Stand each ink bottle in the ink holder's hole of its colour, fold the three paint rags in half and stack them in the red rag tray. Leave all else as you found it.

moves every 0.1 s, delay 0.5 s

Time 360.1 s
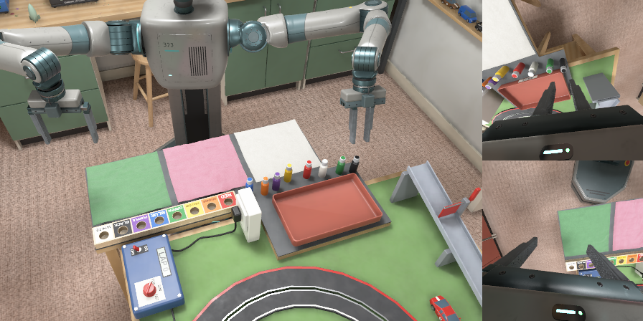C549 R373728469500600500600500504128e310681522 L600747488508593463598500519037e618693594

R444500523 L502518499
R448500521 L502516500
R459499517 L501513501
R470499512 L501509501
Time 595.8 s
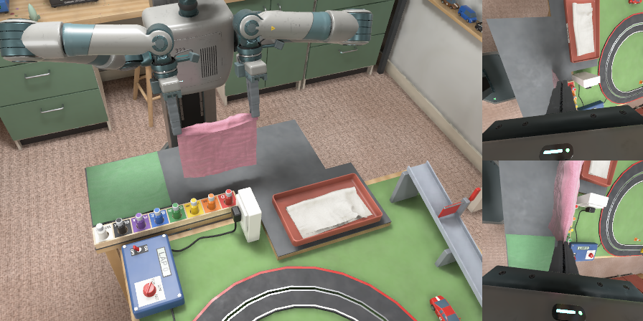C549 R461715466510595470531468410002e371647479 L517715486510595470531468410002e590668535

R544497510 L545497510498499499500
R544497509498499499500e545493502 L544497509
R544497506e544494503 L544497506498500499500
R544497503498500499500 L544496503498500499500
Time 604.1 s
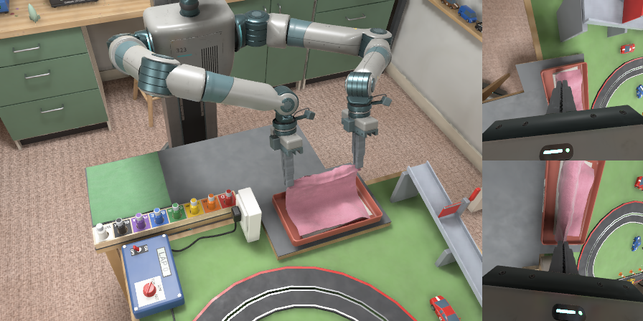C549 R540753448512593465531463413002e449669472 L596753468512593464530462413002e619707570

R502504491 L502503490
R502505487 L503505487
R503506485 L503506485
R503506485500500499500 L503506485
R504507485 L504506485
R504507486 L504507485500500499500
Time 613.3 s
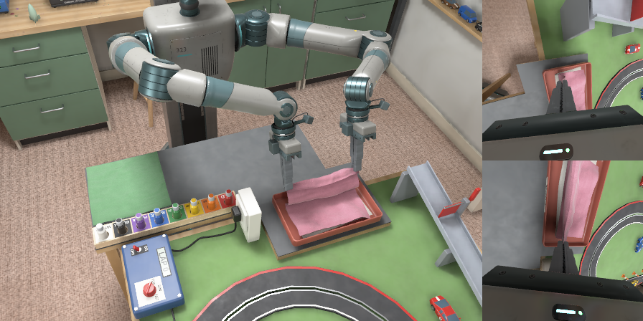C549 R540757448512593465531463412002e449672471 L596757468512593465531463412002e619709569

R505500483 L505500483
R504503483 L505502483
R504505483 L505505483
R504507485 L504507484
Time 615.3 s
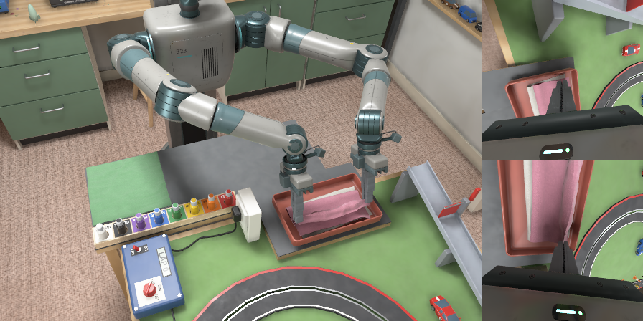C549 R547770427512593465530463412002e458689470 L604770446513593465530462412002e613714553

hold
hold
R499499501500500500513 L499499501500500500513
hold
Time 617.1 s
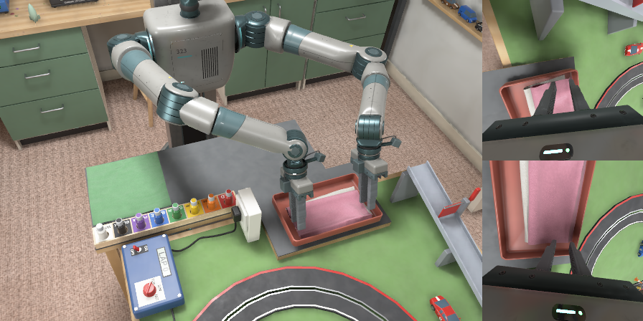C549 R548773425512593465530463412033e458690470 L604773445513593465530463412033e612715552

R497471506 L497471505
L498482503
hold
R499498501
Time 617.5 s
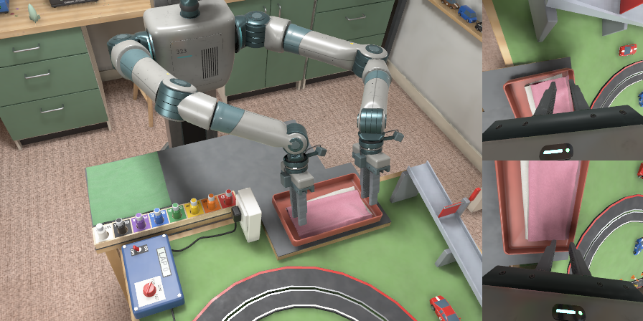C549 R548766426512593465530462412033e458687470 L604766445513593465530462412033e612712552

hold
hold
hold
hold
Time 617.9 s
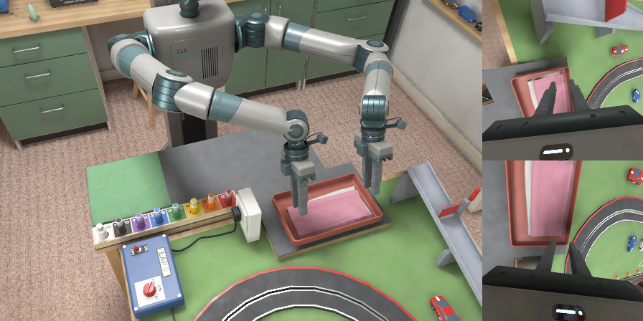C549 R547756427512593464530462412033e456681471 L603756447513593465530462412033e612708553

R497498504 L497498504
R495498508 L496498508
R491496515501500501500e496492499 L492496515501500500500
R488495523502500501500e492488499 L488494523502500501500
R483493532503500501500 L484492532503501501500
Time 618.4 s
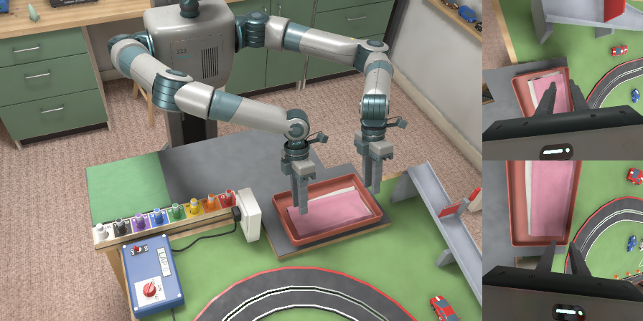C549 R547756427512593465530463412033e456681472 L603756447513593465530463412033e612708553

R480493540504500501500 L480492541504500501500
R477490547504499502500 L477490547504500501500
R474489552505499502500 L474489552505500502500e510493527
R472489555505499502500 L472488554505500502500
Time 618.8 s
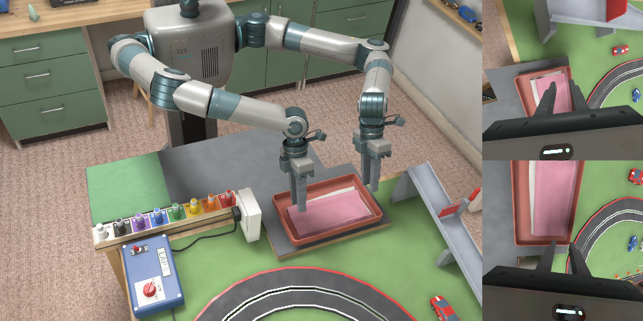C549 R545755431512593465530463412033e454678471 L602755450513593465530463412033e613707555

R469490555506500502500 L469488554506500502500
R464490550506500502500e477480499 L464490551506500502500
R457492544507500503500e471482497 L458491545507500503500
R450494534507500503500 L450494534507500503500
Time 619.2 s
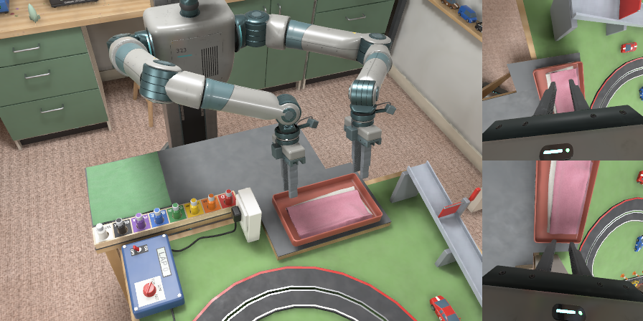C549 R540753443511594468531467411033e449673471 L596753462512594468531466411033e616706561

R444497524507500502500 L444496524507500503500
R440499512506500502500 L439498512506501502500
R438500503506500502500 L438499503506501502500
R438501497505500502500 L437501498505500502500
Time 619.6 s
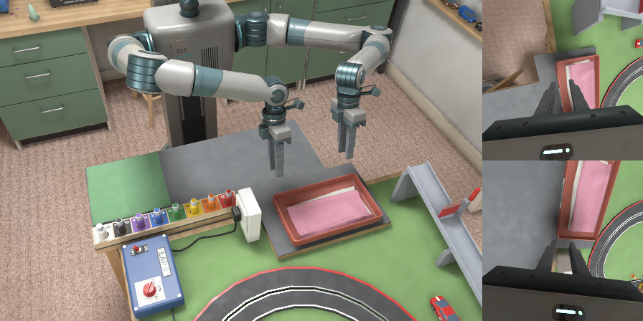C549 R528749462509596474532473409033e439663470 L584749481509596474531473409033e619703570

R438501495505501502500e444503491 L438501495505500502500
R438502495505500502500e443504493 L438502495505500502500
R438502495505500502500e443504496 L438502495505500502500
R438502494505500502500 L438502494505500501500
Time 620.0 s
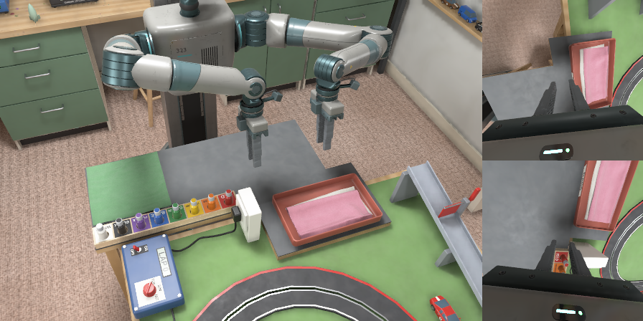C549 R509749467507598481533480408033e423661467 L566749486507598481532480407033e616701561

R438503493505500502500 L438502493504500501500e465492452
R439503491504500502500 L439502491504500501500
R439504489504500502500 L440503489503500502500
R440505487 L441505488503500502500
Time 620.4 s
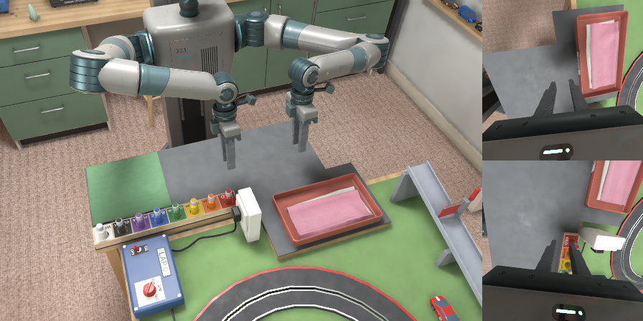C549 R489750465505599486533485407033e404661464 L546750484505599486532485406033e607699545

R441506486502500502500e445515508 L441505486
R442506485502500501500e447515511 L441506484502500501500
R442505484502500501500e447515514 L442506483
R442506483502501501500e449518515 L443506482501500501500
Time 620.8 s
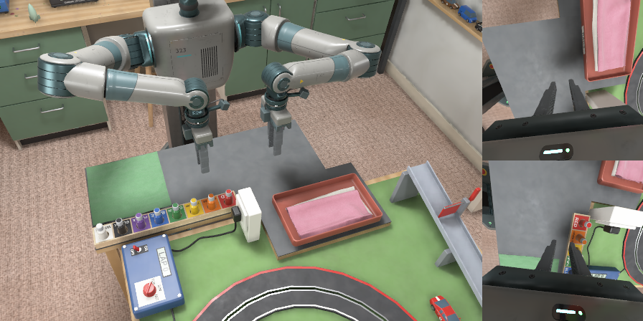C549 R469751462504600491533490406033e384665464 L526751481504600491532490406033e595697529

R443506482e451519516 L443506482501500501500
R443506482501500501500e453520518 L443506483
R443506482501500501500e456520519 L443506483501500501500
R443506483502500501500 L443506483501500501500
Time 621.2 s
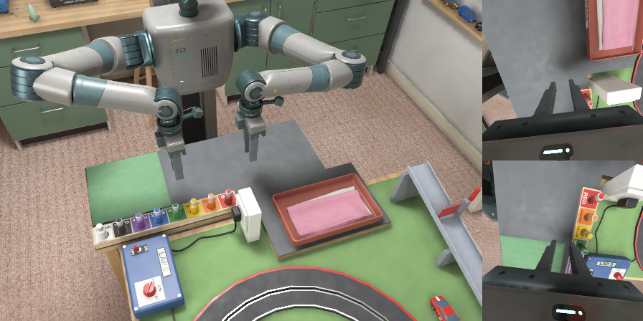C549 R450753456503600494533493406033e365670468 L507753476503600494533493406033e581697516

R443506483 L443506483501500501500
R443506483501500502500 L444506483501500501500
R443506483501500502500 L444506483501500501500
R443506483e469518522 L444506482501500501500
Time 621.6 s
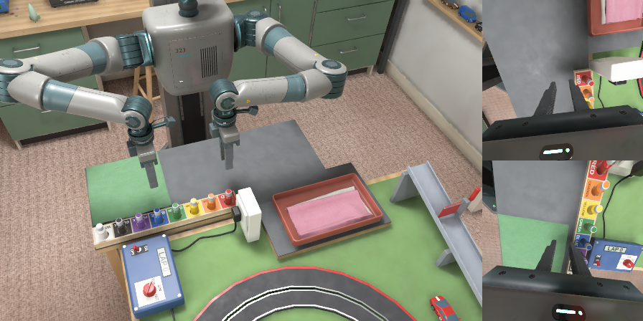C549 R431755450502600495533495406033e348676474 L488755469502600495533495406033e564697505

R444506483502500501500e471517522 L444507483
R446507484e476515520 L446508484501500501500
R451510485502500501500 L451511485
R462517489 L462518488
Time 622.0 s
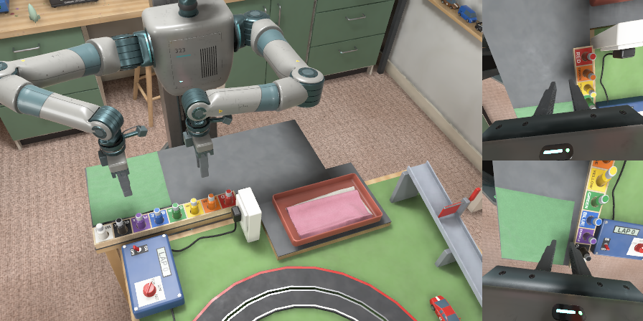C549 R412758444501600497533497406033e335684481 L469757463502600498533497406033e546699497

R474524493 L475524492e472513497
R486526497 L487526497
R494524499 L495524499
R499517500 L498518501
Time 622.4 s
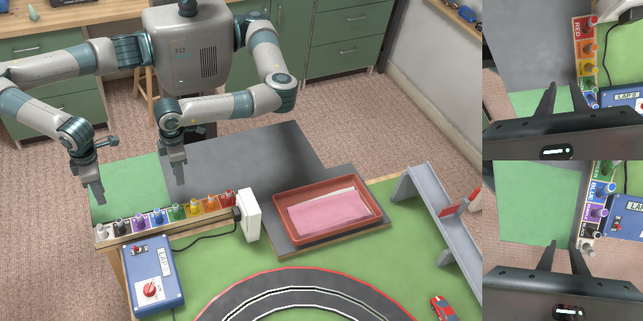C549 R394761438501600500533499406033e326689488 L451760457501600500533500406033e527701494

R500512501 L500512501
hold
hold
hold
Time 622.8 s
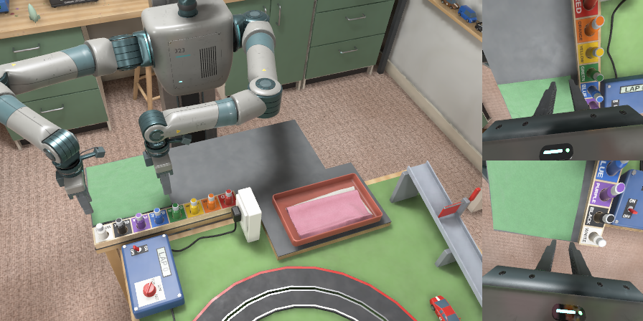C549 R388769435500600500533500406033e323693490 L444769455501600500533500406033e520705493

hold
hold
R501499501
R503498501 L502499501
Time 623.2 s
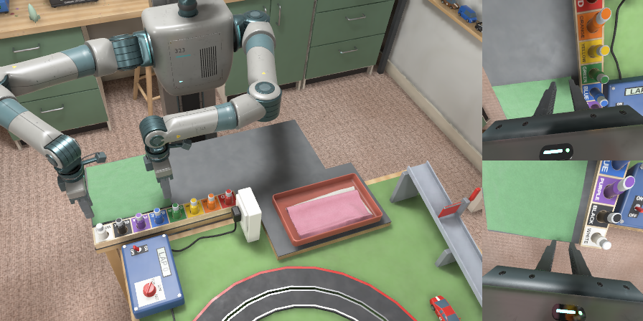C549 R387772435500600500533500406033e323695490 L444772455501600499533499406033e520707493

R504498501 L503500501
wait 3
R500500502
R500503502 L500502502
R501507501 L501506502
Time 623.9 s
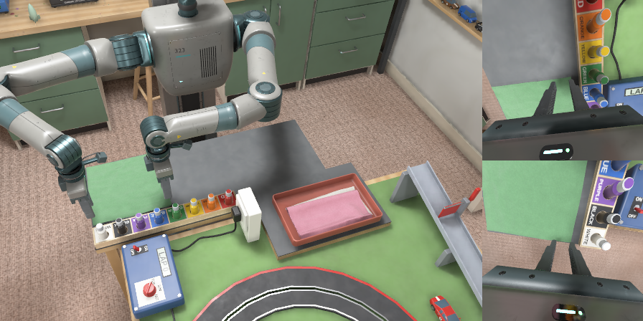C549 R388772435500600500533500406033e323694490 L445772455501600499533499406033e521707493

R501512501 L501513502
R501517501 L501517501501500501500
R501518501 L501518501
R501517501 L501517501
R501513501 L501513502
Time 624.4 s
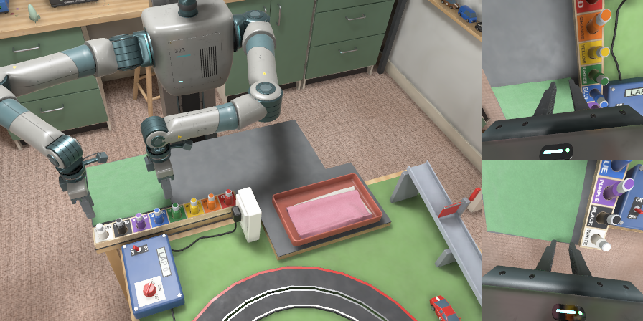C549 R388773435500600500533500406033e323695489 L445773455501600499533499406033e521708493

R501508501 L501508502
R500504501
R500501501 L501501501
hold
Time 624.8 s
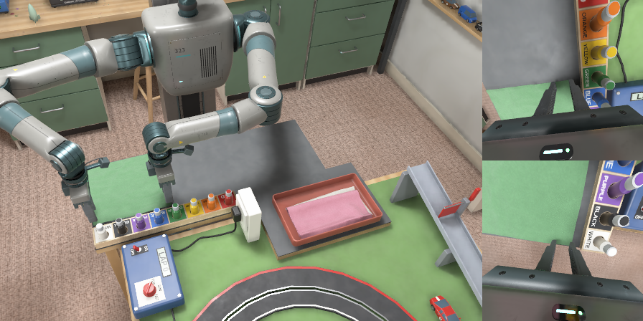C549 R388779435500600500533500406033e324697489 L445779455500600500533500406033e521712493

hold
hold
hold
R501499501 L501500501
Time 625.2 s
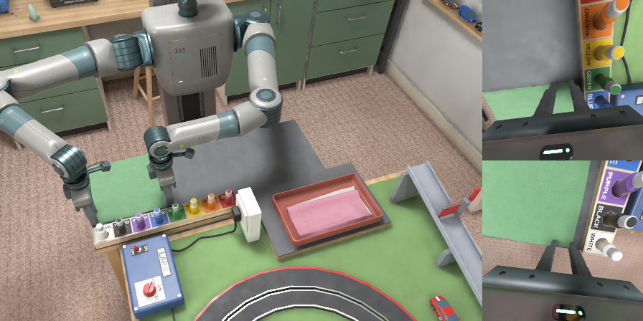C549 R388781435500600500533500406033e324697488 L445781455500600500533500406033e522713493

R501500501 L501501501
R501501501 L501502501
R500502501 L500503501
R500502501 L500503502
R500502501 L500503502
R500502501 L500503502
R501502501
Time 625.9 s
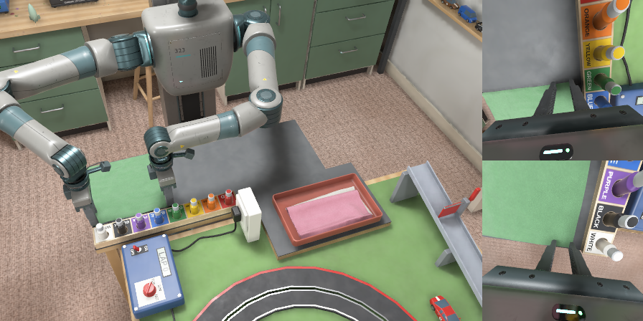C549 R388782435500600500533500406033e324698488 L445782455500600500533500406033e522714493

hold
hold
R500502501500500501492 L500503502501501500492
hold
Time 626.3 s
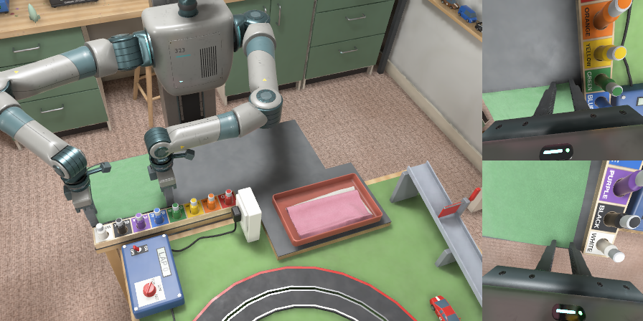C549 R388783435500600500533500406033e324698488 L445782455500600500533500406033e522714493

L500502502
L500502502500500500500
R500502501500500500493 L500502502500500500493
hold
R500502502500500500492 L501502502501500500492
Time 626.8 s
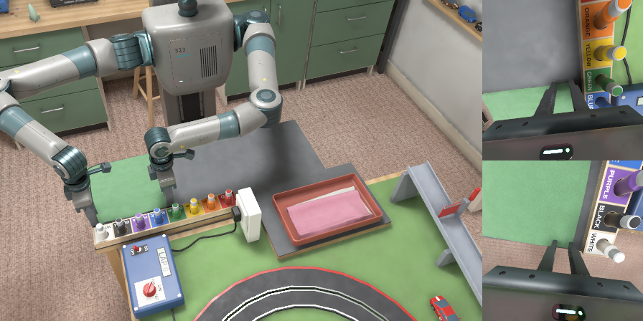C549 R388783435500600500533500406026e324698488 L445782455500600500532500405026e522714493

hold
R500501502500500500495 L501502502501500500495
hold
R500502501500500500495 L501502502500500500495
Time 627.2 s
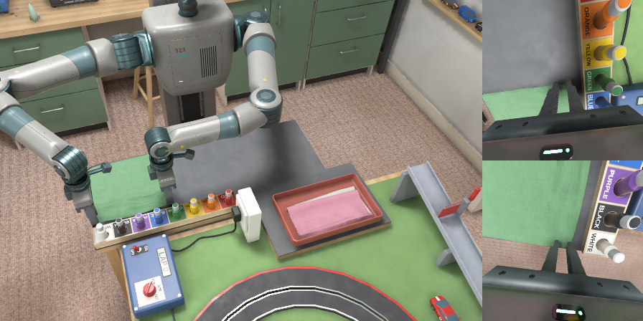C549 R388783435500600500533500406020e324698488 L445782455500600500532500405020e522714493

hold
hold
hold
R500501501
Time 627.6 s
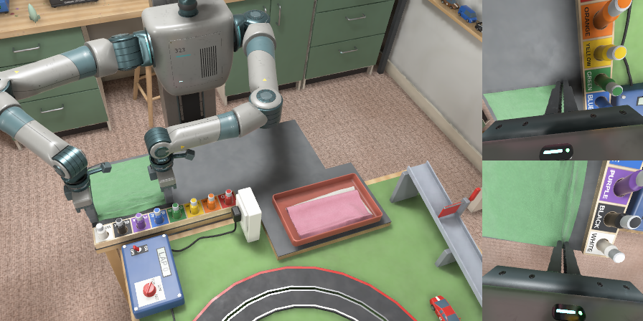C549 R388783435500600500533500406006e324698488 L445782455499600500532500405006e522714493

L501501502
R500500501
L501500502
R501499501
L501499502
R501498501 L501498502
R500497501
L500497501
hold
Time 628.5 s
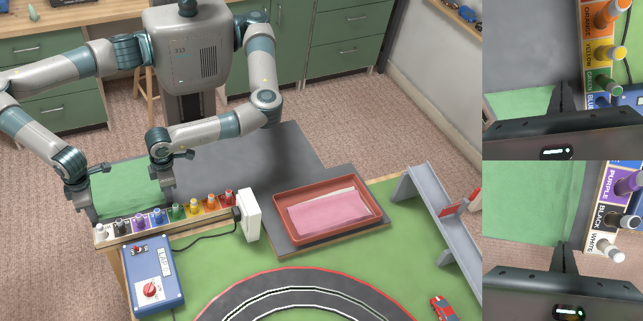C549 R388782435500600500533500406002e324698488 L445782455499600500532500405002e522714493

L500498501
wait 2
R501497501 L501497501
R501494502499500500500 L501495501
R501489502 L500490502499500499500
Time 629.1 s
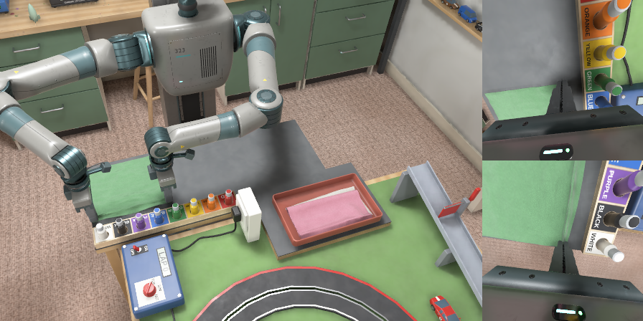C549 R388782435500600500533500406002e324698488 L445782455500600500532500405002e522714493

R501484502498501500500 L500485502498500499500
R501477502498501499500 L499478503497500499500
R501471503497501499500 L499472503497499499500
R500465504497500499500 L500466504497499499500
R500460505497500499500 L500461505497500498500
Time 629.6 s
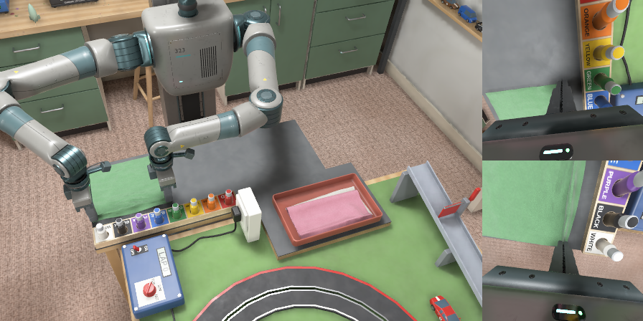C549 R388781435500600499533499406002e323698489 L445781455500600500532500405002e522713493

R500455506496500499500 L500455506496500498500
R501452507496500499500e494489510 L500452507496500498500e497467503
R500450508496500499500e495487510 L500450508496500499500
R500449508496500499500 L500449508496500499500
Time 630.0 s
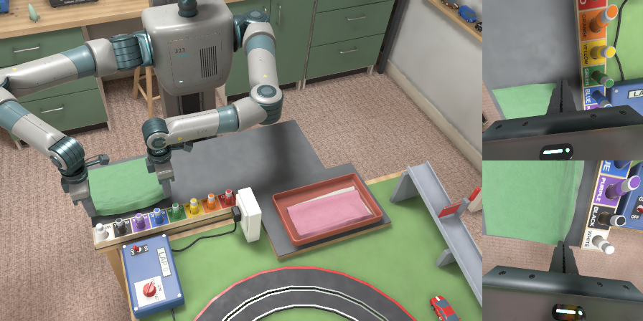C549 R389773436501600496532496405002e322696491 L445773455501600497533497406002e522708493

R501449508496500499500 L501449508496500499500
R502450508496500498500 L502450508495500498500
R505450509496500498500 L505450508495500498500e500463508
R508450509495500498500 L508451509495500498500e504455512
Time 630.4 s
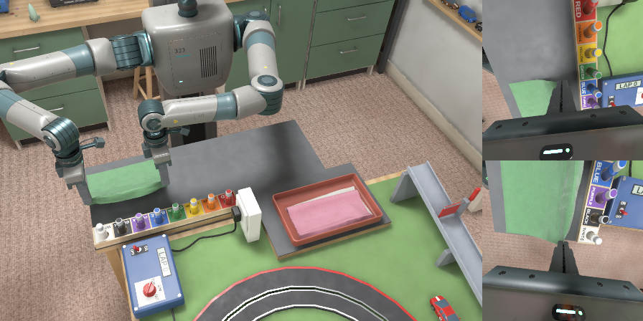C549 R388758437502600492532492406002e319693495 L444758457503600492533492406002e521698493

R513451510495500499500 L513451509495500498500e508454514
R518453510495500499500 L518453510496500498500e512460514
R523455510495500499500 L522455510496500499500
R527458510495500499500 L527458510495500499500
